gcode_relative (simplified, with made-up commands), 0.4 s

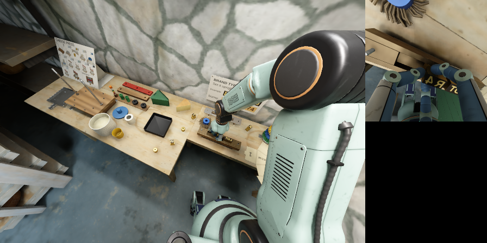R 392 73 62, -3 -7 -100, -29 -95 8, 14, tips 0 -10 144, 17 8 146, -14 7 146. Base. Camera 41 221 717, 53 9 -84, 16 -99 0

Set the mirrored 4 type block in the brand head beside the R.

G91 G1 X-2.2 Y-8.9 Z-1.3 A0.0 B0.0 C0.0 S0.2
M100 (thumb) 0.0 -1.0 0.5
M100 (index) -0.6 1.2 0.0
